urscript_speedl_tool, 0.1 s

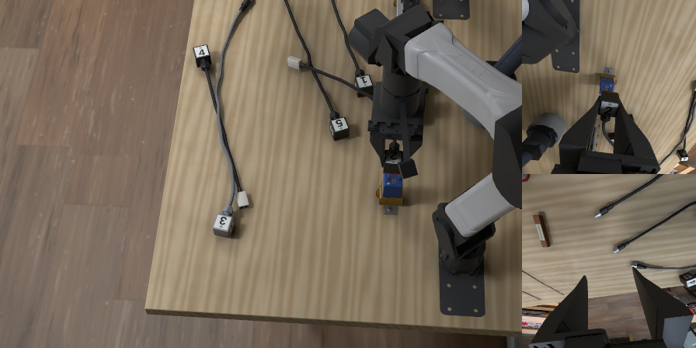R -27 1162 1224, 2 100 0, -7 0 -100, 75. L 154 1159 715, 2 100 -2, -99 2 14, 27. Camera 1281, -4 86 52, 100 5 0

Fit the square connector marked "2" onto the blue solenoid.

speedl(in_tool([0.000, 0.000, 0.000, 0.00, 0.00, 0.00]), a=5) # right
rq_move(0) # right
speedl(in_tool([0.004, -0.016, 0.066, 0.03, 0.03, -0.19]), a=5) # left
rq_move(196) # left
